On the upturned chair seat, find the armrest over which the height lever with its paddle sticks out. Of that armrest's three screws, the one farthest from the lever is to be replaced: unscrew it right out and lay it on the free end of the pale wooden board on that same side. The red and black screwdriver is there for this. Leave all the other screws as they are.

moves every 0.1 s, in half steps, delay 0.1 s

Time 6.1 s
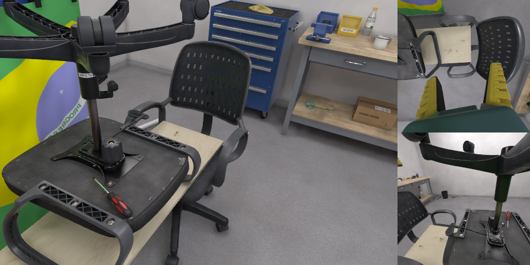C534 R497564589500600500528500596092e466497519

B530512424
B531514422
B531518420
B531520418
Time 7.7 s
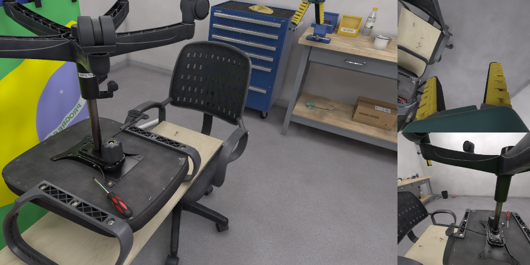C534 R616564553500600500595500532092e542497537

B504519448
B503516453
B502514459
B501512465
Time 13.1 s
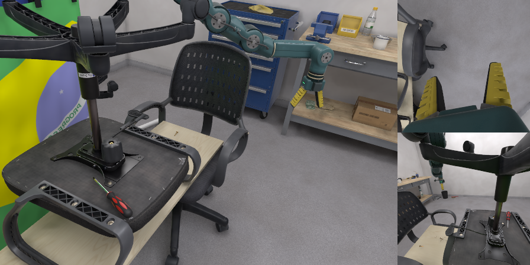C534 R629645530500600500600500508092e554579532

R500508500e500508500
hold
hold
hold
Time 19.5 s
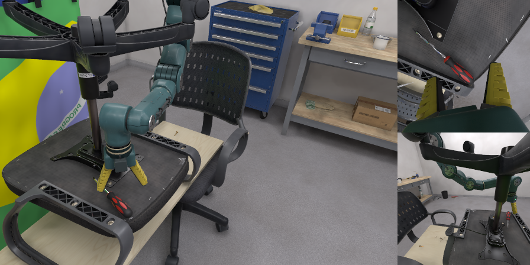C534 R455654403500600500599500510092e481598473

R494500497500598500500
R494498497500598500500
R494498497500596500500
R495500495500596500500
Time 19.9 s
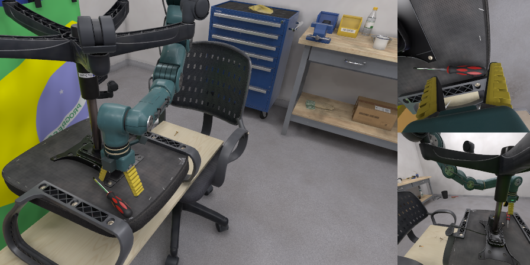C534 R454654402500600500580500440092e481597472

R495500495500598500500
R494500497500598500500
R494500499500598500500
R494500497500598500500
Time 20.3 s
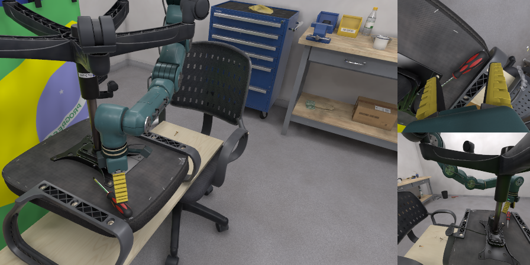C534 R453654402500600500517500402092e480596471

R495500495500598500500
R495500495500594500500
R494500499500588500500
R496500499500570500500
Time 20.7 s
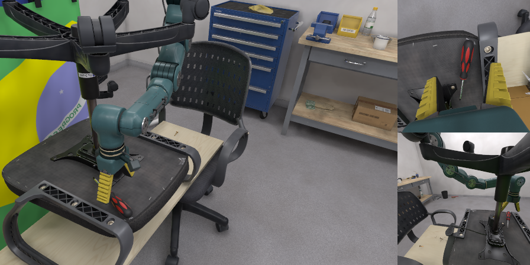C534 R451654401500600500448500415092e480595470

R498500498500550500500
R500500498500526500500
R500500500
hold
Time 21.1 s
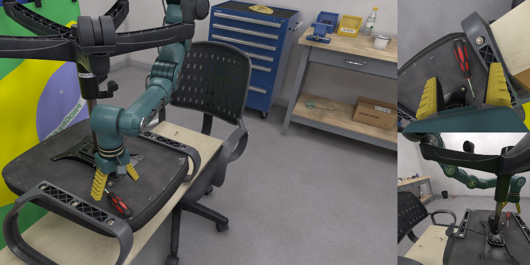C534 R451654400500600500430501429092e479595469

hold
R498514500500500500460
R496530501500500500460
R496536501500498500460
R496536499498498502461
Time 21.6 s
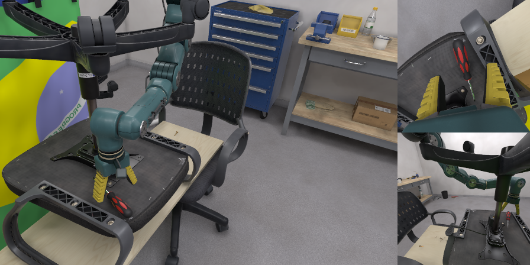C534 R450659401500600501430501429072e479595469

R498534500
R500528502
R500522500
R500520500
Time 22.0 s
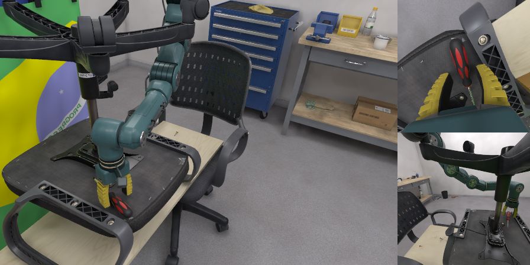C534 R450665401500600500430500428053e479595469

R500520500
R500518500
R500510498
hold
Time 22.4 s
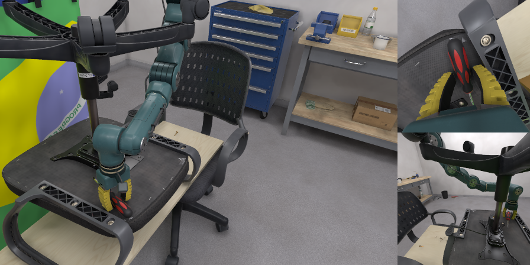C534 R450669401500600500430500428040e479594468

hold
R500500502500500500460
hold
hold
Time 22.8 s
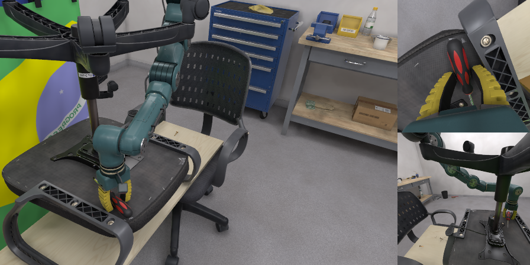C534 R450669401500600500430500428028e479595468

hold
hold
hold
R500478500
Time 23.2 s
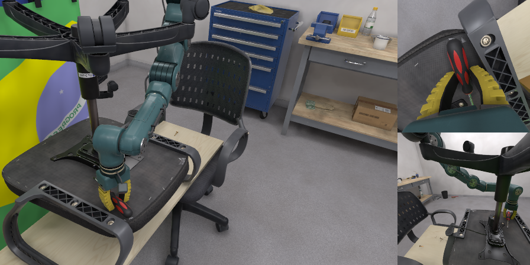C534 R450669401500600500430500428027e479595468

R502456500
R505444505500498500500
R513444518502494498500
R530448541502484498500
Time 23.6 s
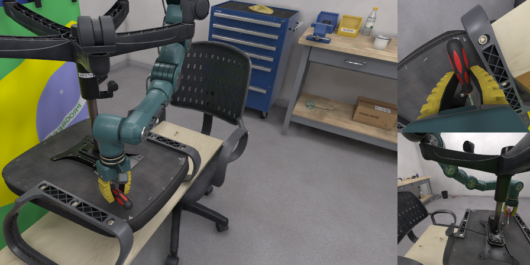C534 R451660402500600499431499427027e480596470

R544452562500476500500
R552456576502474500500
R552458578502472498500
R547462571502470498500
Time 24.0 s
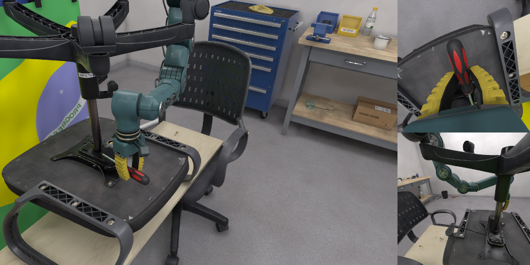C534 R462648418499600499447498415027e485605488

R542470566504468499500
R533478556504466499500
R524486549502466498500
R517494541500466498500
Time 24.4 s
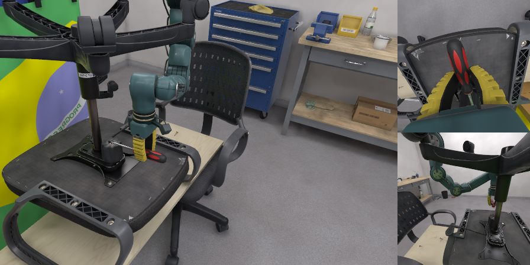C534 R469643431500600500470500405027e488608500

R512502537500464500500
R509506532502462500500
R507506532502462500500
R505506531500464500500
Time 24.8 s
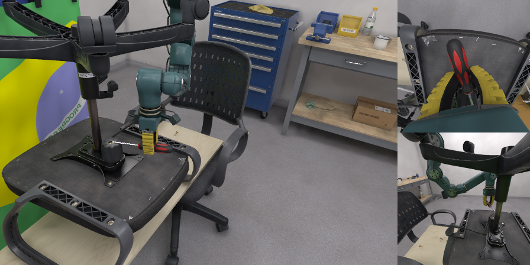C534 R472644438500600500498500400027e489610507

R505508531500464500500
R507508532500464498500
R507508530500464498500
R505508531502464500500
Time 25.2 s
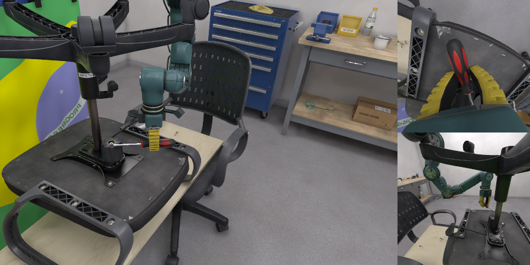C534 R473645445500600500526499403027e489611515

R505508531502464500500
R507506532500464500500
R507506532500462500500
R505508531500462500500
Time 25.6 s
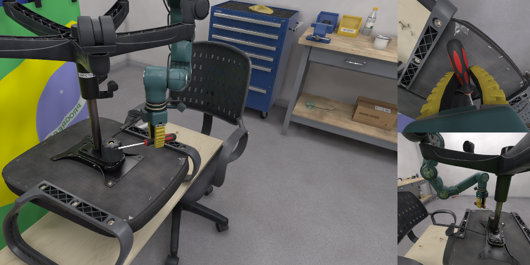C534 R474647452500600500552500415027e489611522

R505508529500464500500
R507508532502464500500
R507506532502464500500
R505506531500464498500
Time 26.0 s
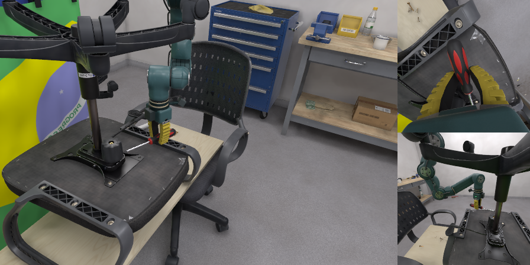C534 R476649459499600500574501433027e489611530

R505508531500464498500
R507508532500464500500
R507506530500464500500
R505506531500464500500
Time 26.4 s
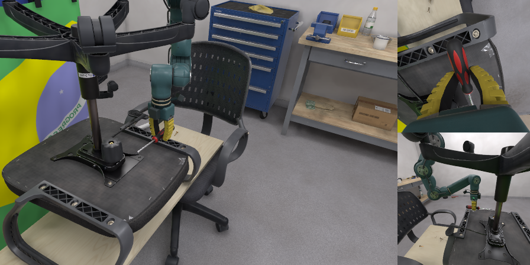C534 R477650465500600500588500453027e488610536

R505508531500464500500
R507508532500462500500
R507506532500462500500
R505506531500464500500
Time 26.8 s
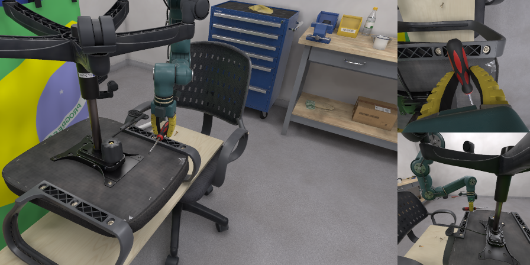C534 R478652473500600500599500484027e487607547

R505508531500464500500
R505510529500466498500
R506512525502470498500
R503522517500480500500e490486521
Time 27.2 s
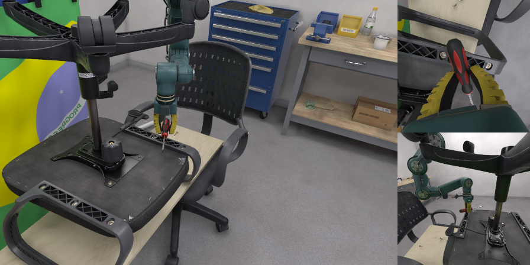C534 R479654480500600500600500509027e485605554

R501532508500490500500e494490513
R499538504
R500538500
R500530500
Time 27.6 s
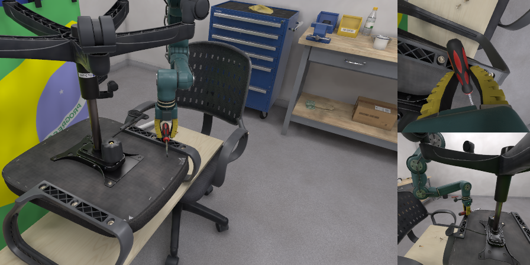C534 R479662481500600501599499514027e485604555

R500520500
R500510498
hold
hold
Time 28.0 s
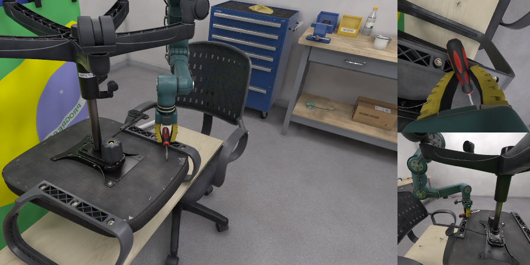C534 R479665480500600500599500514027e485604555

R500500502500500502517
hold
R500500500500500500500
hold
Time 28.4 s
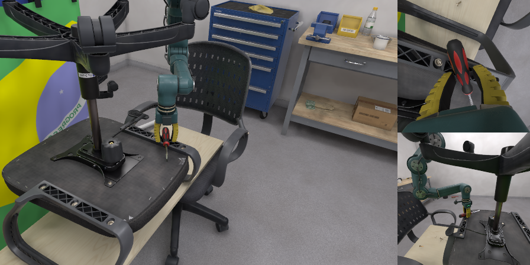C534 R479665481500600500599500514043e484604555

R500500500498500500500
R503500496490498498500
R503500492480498497500
R503498492474500496500
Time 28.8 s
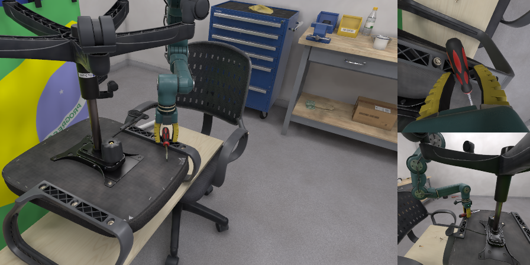C534 R480665480501600492599500515044e484602559

R501498496472500495500
R500496498468500495500
R500496498466500496500e492470560
R500496500464500496500
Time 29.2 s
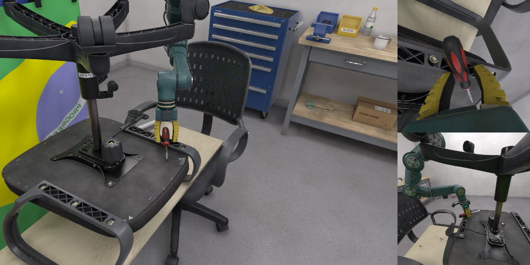C534 R480665479504596473599500515044e483598567

R500496498463500494500
R500496498461500493500
R501496496459500493500
R500496498458500495500
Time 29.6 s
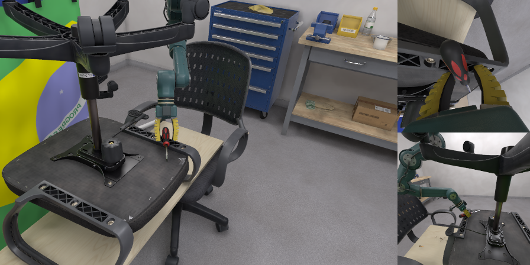C534 R480664478509583445599500515044e482588580

R500498498458500495500
R498498500458500495500
R500498498459500493500
R502498498459500493500
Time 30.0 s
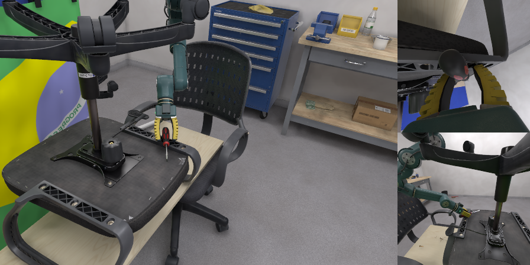C534 R480663478511562422599500515044e481584584

R500498500459500493500
R498500500460500495500e496516487
R498500500462500496500
R502500498463500494500
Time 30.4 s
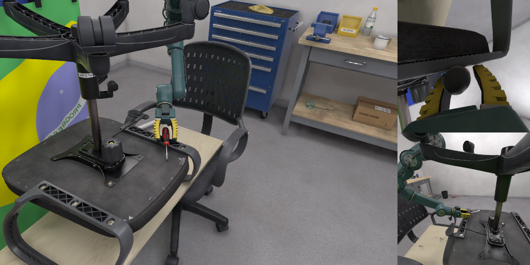C534 R480663478514536408599500515044e479587582

R500500498464500494500
R500500498468500495500
R500500500470500495500
R500500500472500497500
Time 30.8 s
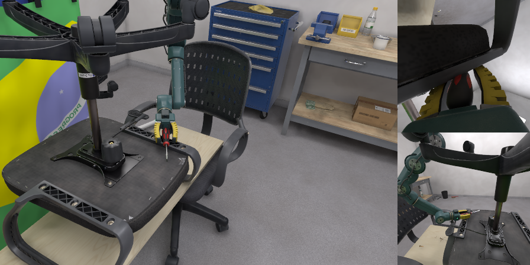C534 R480663478515511402599500515044e481594576

R500500500476500498500
R500500498486500498500
R500500500496500499460
R500500500500500500460
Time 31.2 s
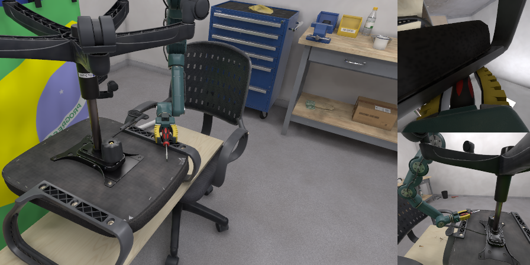C534 R480663478515500401599500515041e481598572

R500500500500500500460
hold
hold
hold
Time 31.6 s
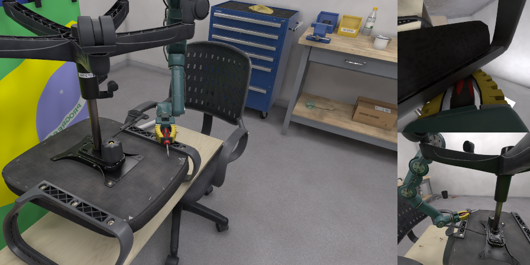C534 R480663478515500401599500515016e481599572

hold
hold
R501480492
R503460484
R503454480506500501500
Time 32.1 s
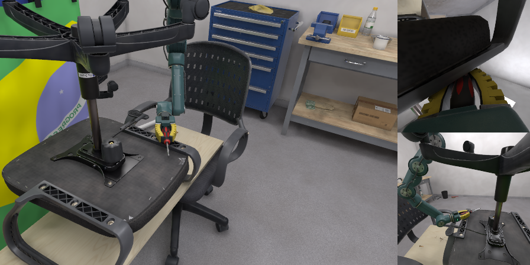C534 R480660477515500401599500515015e481598572

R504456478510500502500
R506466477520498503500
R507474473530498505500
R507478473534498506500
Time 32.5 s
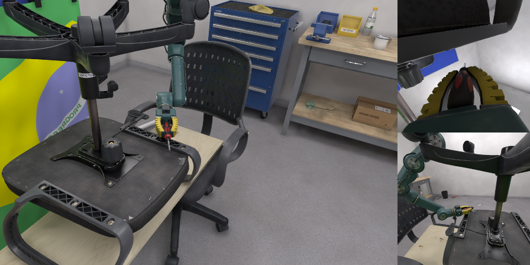C534 R482652472516512402599500516017e480591578

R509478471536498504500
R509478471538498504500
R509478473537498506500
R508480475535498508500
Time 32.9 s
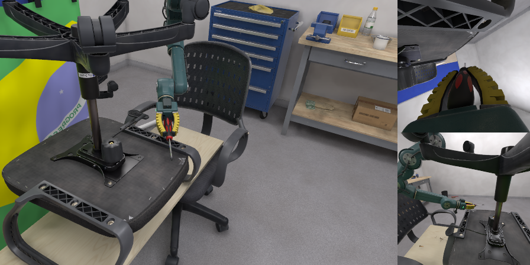C534 R483647465516539409599500517017e479586582

R508480475536498506500
R510478479537496506500
R513478486537494506500
R517478497537492508500
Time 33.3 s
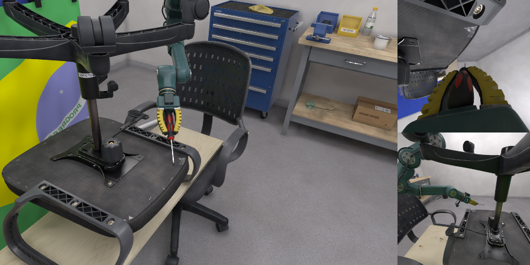C534 R486642460515565425598500520016e479589577

R517478505537492508500
R522476512537488508500
R526476516537486510500
R525478520537484510500
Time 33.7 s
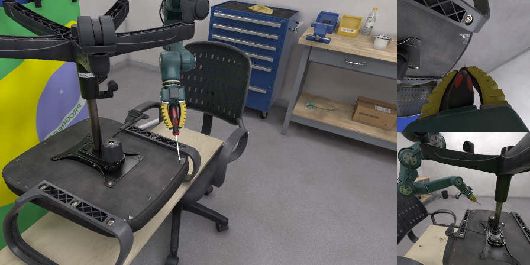C534 R490637462515581444596500527016e476593570

R523478522535484510500
R521482520533488512500
R515486517529490511500
R510492516523492508500
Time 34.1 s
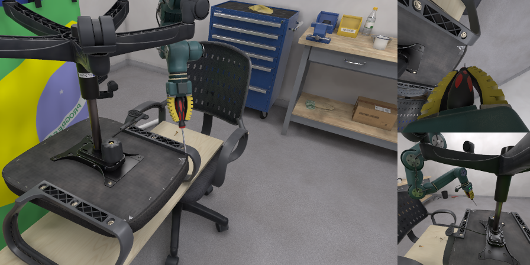C534 R495632467512594469593501537016e475599555

R506494515521494508500
R504498515519494507500
R504498513519494507500
R502498514519496509500
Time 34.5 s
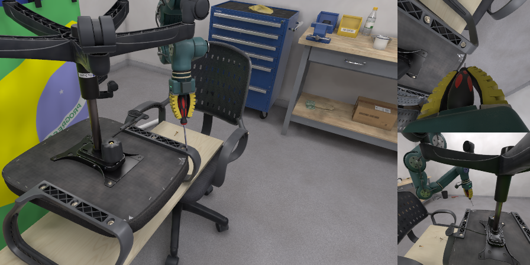C534 R496631470508598483591500542016e477602548

R502498514517496509500
R502502511515496507500
R503504507515496507500
R503506505513498506500
